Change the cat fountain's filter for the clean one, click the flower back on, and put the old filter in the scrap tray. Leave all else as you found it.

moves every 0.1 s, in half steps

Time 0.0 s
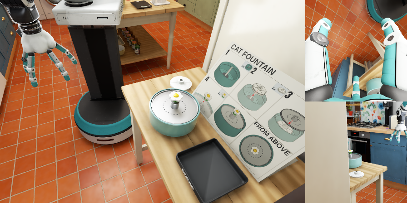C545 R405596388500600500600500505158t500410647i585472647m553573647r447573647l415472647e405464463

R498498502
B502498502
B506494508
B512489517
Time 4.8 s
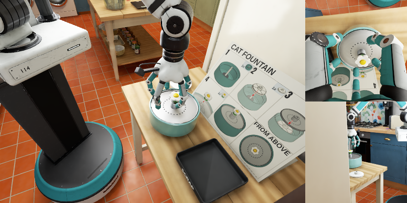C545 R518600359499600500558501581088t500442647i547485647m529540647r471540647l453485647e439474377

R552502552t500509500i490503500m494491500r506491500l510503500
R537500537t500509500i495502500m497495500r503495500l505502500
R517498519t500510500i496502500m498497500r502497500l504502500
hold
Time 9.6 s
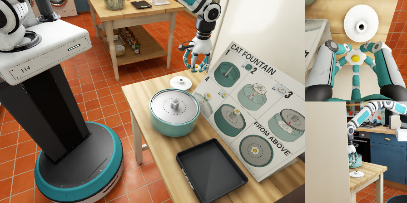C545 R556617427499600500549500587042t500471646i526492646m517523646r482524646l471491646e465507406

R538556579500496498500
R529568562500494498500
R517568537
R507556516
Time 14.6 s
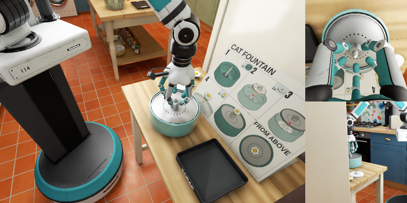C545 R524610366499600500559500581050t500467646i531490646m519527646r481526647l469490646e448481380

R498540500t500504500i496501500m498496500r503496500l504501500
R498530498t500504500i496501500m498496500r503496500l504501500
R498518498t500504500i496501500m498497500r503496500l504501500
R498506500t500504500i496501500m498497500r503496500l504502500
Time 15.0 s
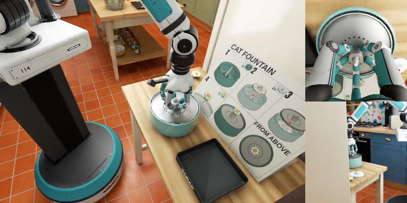C545 R524617366499600500559501581039t500473646i526491646m517523646r485522647l474491646e451484379

Rt500504500i496502500m498497500r503496500l504502500
Rt500504500i496502500m498497500r503496500l504502500
Rt500504500i495502500m497497500r500499499l505501500
Rt500500501i495501500m497497500r500500499l505501500
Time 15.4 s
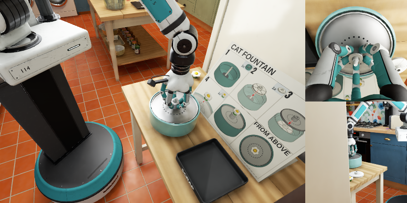C545 R524617366500600500559500581031t500477647i522493647m514519646r486519647l478493647e451484379

Rt500499500i500500499m497497500l500500499
Rm498496500l500500499
R498490498t500502499i496501498m500499499r501498499l504501498
R498480498t500513494i481506491m491487491r510486491l519506491
R498466498t500524487i468510480m483476480r518475481l532510480
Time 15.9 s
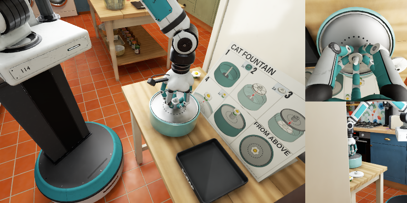C545 R524616366499600500559500581030t500477647i522493646m512517646r486519646l477493647e450484379

R498454500t500529481i461512470m478470471r523469472l539512470
R496438500t500527482m479471472l539511470
R492430505r522470473l538509471
R474438524m478472473
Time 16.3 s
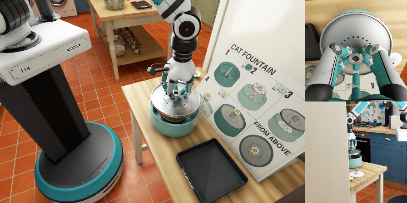C545 R524604366500600500559500581025t500479646i520495646m512515645r487517645l479495646e444478380

R453456549
R437476569
R427492577
R425504578
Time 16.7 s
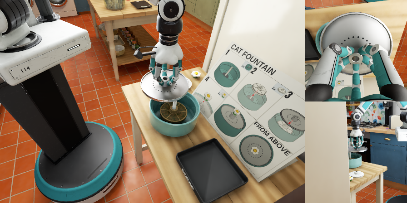C545 R514598377500600500559500581025t500479646i520495646m512515645r487517645l479495646e434469386

R425508578
R429510575
R431514573m477473474r522471474l539508471
R437532567502500500500
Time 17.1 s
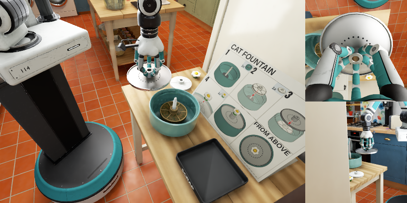C545 R499600394500600499559501581025t500479646i520495646m512515645r487517645l479495646e426465392

R444554558
R459578541
R474592524
R489596511
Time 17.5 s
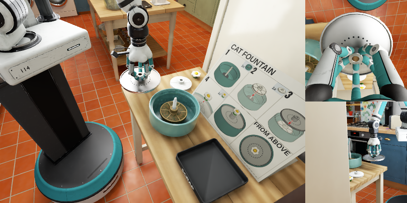C545 R489617405500600500559500581025t500479646i520495646m512516645r487517645l479495646e433469397

R494590502
R498570500
R498548498i462511470r523472474l539507470
R496528498
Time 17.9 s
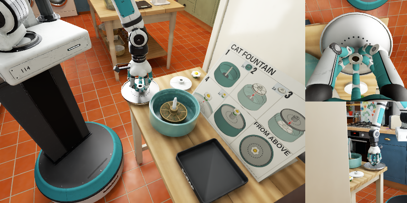C545 R488633406500600500559500581025t500479646i520495646m512516645r487517645l479495646e445478399

R496514500
R498504500
hold
hold
R498498500t500514492i478506487m487485489r513484489l522504487
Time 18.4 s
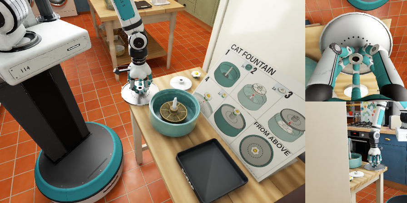C545 R488635406500600500559500581025t500479646i520495646m512516645r487517645l479495646e446479399

R498496500t500501500i499500500m500499500r500499500l501500500
Rt500499500i501500500m500501500r500501500l499500500
hold
Rt500500499m500500499r500500499l500500499
Rt500500499i500500499m500500499r500500499
Rt500496499i504499499m503504499r498503499l496498499
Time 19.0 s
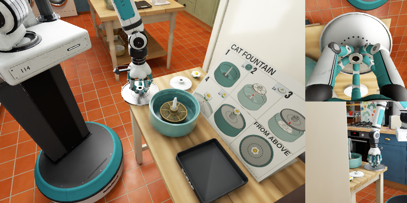C545 R488635406500600500559500581031t500477646i522494646m513518646r486520646l477494646e446479399

Rt500490500i510496500m506509500r494508500l491496500
Rt500487501i513495500m508511501r492510501l488494500
R498492498t500491501i509496501m506508501r495507501l492496501
R498486498m503504501
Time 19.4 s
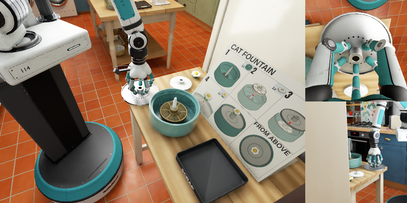C545 R488634406500600500559500581054t500465646i534490646m520527646r479528646l467489646e446479399

R498476500i501499500
R496466500
R500454496
R505444490
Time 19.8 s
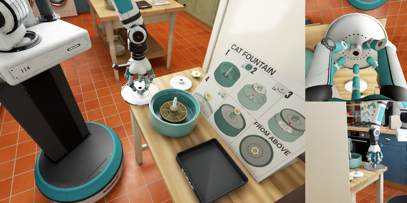C545 R488627406500600500559500581056t500464646i534489646m521529646r479529646l466489647e441475398

R518438477
R535434459
R548436444
R556446436
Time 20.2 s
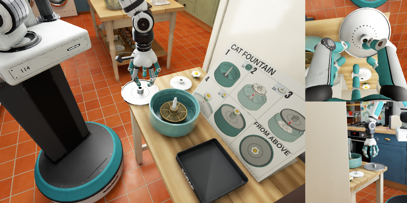C545 R495614398500600500559500581056t500464646i534489646m521529646r479529646l466489647e434470393

R559456432
R561464429
R563468429
R563472427
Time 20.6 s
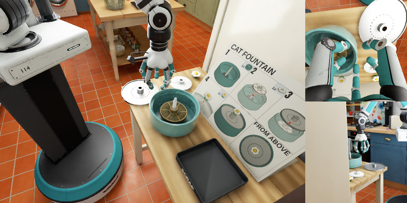C545 R509606383500600501559500581056t500464646i534489646m521529646r479529646l466489647e437471387

R563478427
R559484430
R548496442
R531510462
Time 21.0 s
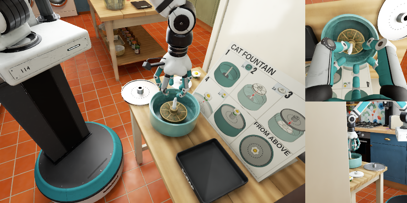C545 R522603369499600501559500581056t500464646i534489646m521529646r479529646l466489647e443477381

R517514481
hold
hold
hold
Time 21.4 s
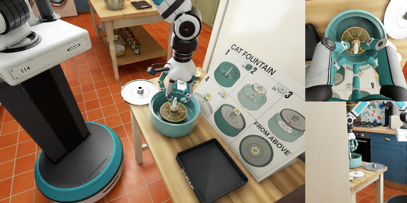C545 R524605366500600500559500581056t500464646i534489646m521529646r479529646l466489647e445479380

hold
R498520498t500502500i499500500m499499500r501499500l502501500
R498542500t500505500i496501500m497496500r502497500l505502500
R498560500
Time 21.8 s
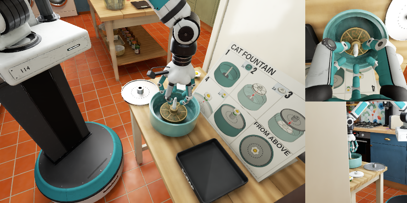C545 R524610366500600500559500581053t500466646i533489646m520528647r480528646l467490647e448481379

R498564500t500505500i496501500m497496500r502497500l505501500
R498560500t500505500i496501500m497496500r502497500l505501500
R498548500t500505500i496501500m497496500r502497500l505501500
R498532500t500505500i496501500m497496500r502497500l505502500
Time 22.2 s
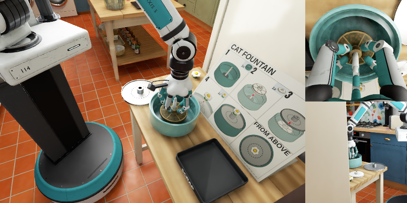C545 R525623366500600500559500581042t500472646i529490646m517523647r482525646l473491647e453488378

R498518498t500505500i496502500m497496500r502497500l505502500
R498506498t500505500i496502500m497496500r503496500l505502500
Rt500505500i496502500m497496500l505502500
R496498500t500505500i496501500m497496500r503496500l506502500
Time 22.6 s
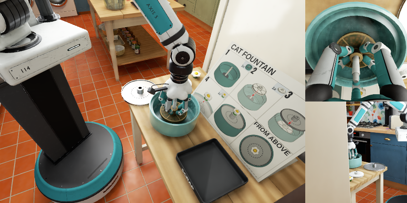C545 R525625366500600500559500581031t500478647i524492646m514518647r485521646l479493647e455489378

Rt500501500i496501500m497496500r503496500l503501500
R496496500t500499499i496501500m500500499l501500499
R498482500t500499500i495501500r500499500
R498464500t500507497i493502496m493491495r505494496l511503495
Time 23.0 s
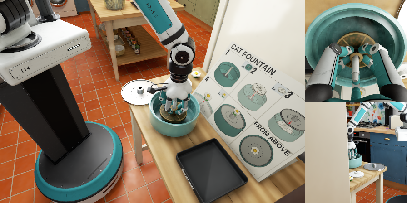C545 R524624366500600500559500581029t500478647i521493647m513518647r486518647l479494647e454488378

R498444500t500518491i478507486m484479486r514481486l526508485
R496428500t500527483i467511474m478469474r521471474l537512472
R498408498t500528481i465512472m477468470r523470472l540512468
R501400492
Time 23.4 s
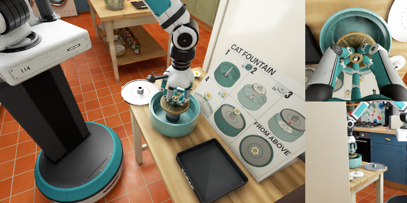C545 R524610366500600500559500581023t500481646i518492645m512516646r487516645l481495647e447481379

R515424461i467513473m476469470r522471473
R531462424l539510469
R541496401i467514473
R545514397
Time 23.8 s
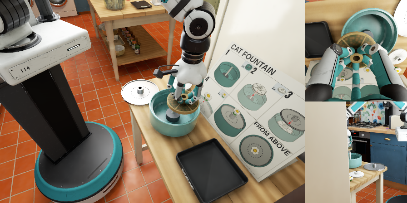C545 R531600353500600500559500581023t500481646i518493645m512516646r488516645l481495647e447482374

R543522399
R543524399
R543530399
R541536401
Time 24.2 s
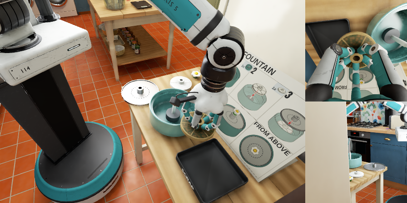C545 R541606331499600501559500581023t500481646i519493645m512516646r488516645l481495647e456497363

R539548405l539509469
R536558413
R527572434
R517580455
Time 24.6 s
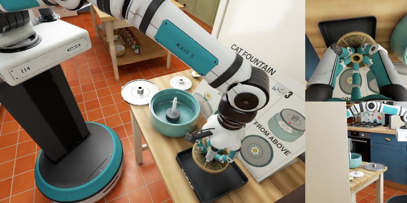C545 R549619313499600501559500581023t500481646i519493645m512516646r488516645l481495647e463519353

R508576477i468514474m476469469r522472474l539509468
R501562492
R498540500
R496522502
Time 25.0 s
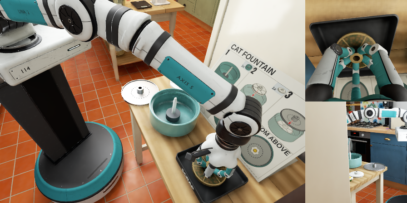C545 R550632310499600501559500581023t500481646i519493645m512516646r488516645l481495646e465532351

R498508502
hold
hold
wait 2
R496496500t500521487i475511482m480475478r518478482l532507477
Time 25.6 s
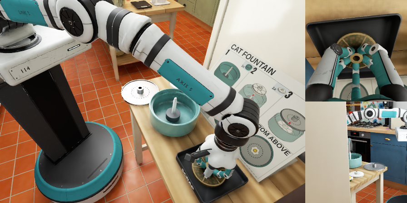C545 R550634310500600500559500581023t500481646i519493645m512516646r488516645l481495647e465533351

Rt500508496i491505495m493490494r507492495l512503494
Rt500499500i500500501m500499500r500500501l500500501
R498496498i501500500m500501500r500500499l499500500
Rr500500499
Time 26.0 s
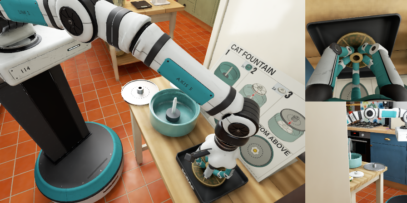C545 R550633310500600500559500581028t500479646i521492646m513518647r486518646l479494648e465532351

Rt500500499i500500499m500500499r500500499l500500499
Rt500498499i502500499m501502499r499502499l498499499
Rt500493500i507498500m504506500r496505500l493497499
Rt500489500i511497500m507510500r494510500l489495499
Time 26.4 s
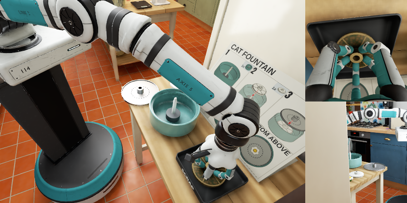C545 R550633310500600500559500581036t500474646i524491646m515521646r484521646l475493646e465533351

Rt500491501i508498501m505507501r495507501l492496500
Rr498504501
R496496500
R496492500
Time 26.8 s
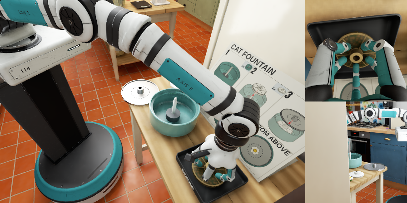C545 R550633310500600500559500581050t500467647i531489646m519526647r481527647l469490646e465532351

R496484500
R498474500
R498464502
R495454512
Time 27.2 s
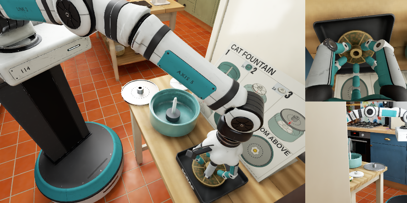C545 R550629310500600500559500581050t500467647i531489646m519526647r481527647l469490646e464529352

R494446529
R492444557
R490450583
R489462599
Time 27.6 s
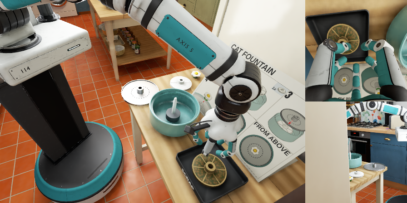C545 R549617324500600500559500581050t500467647i531489646m519526647r481527647l469490646e463514358

R487472603
R486482605
R488484605
R488488605
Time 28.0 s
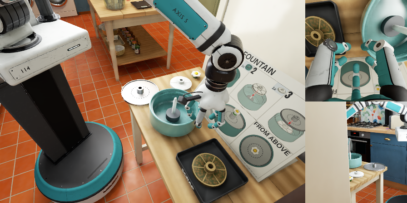C545 R547614346500600500559500581050t500467647i531489646m519526647r481527647l469490646e461501369

R488492605
R488496605
R488496607
R488496605
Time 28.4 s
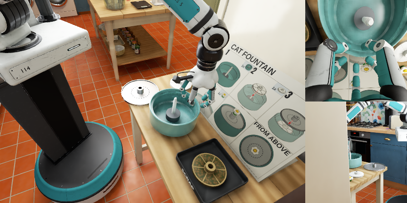C545 R544613369500600500559500581050t500467647i531490646m519526647r481527647l469490646e459495379

R488496605
R487496603
R487498603
R489500603
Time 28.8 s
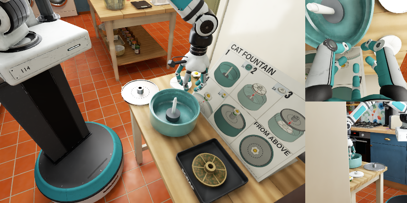C545 R542613392500600500559500581050t500467647i531490646m519526647r481527647l469490646e458492390

R489504601
R487510601
R487518599
R489534591
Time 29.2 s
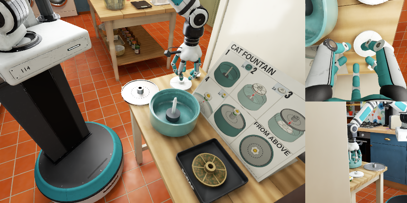C545 R540616413500600500559500581050t500467647i531490646m519526647r481527647l469490646e458493400

R492548577
R493552549
R496544522
R496524506
